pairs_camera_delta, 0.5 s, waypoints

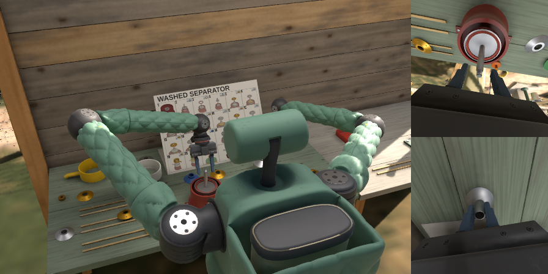R 385 17 2091, 1 84 54, 41 49 -77, 23. L 1 147 1672, 12 98 16, 97 -15 20, 52. Base. Camera 1199, -2 -84 -54

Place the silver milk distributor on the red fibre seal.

R: position x=+0 y=-14 z=-12 rotation rx=-0.1 ry=-0.2 rz=-0.1 grip=-10 | L: position x=-48 y=-7 z=-49 rotation rx=+7.4 ry=+15.4 rz=+10.7 grip=+44 | base forward=+0 left=+0 turn_left=+0.0
